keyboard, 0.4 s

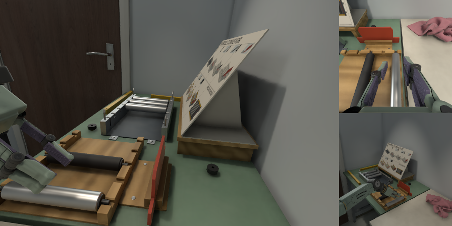R -177 184 214, 75 66 -6, -9 1 -100, 39. Base. Camera 268, 3 36 93, 100 -7 0

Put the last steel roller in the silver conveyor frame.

> d1 f14 s1
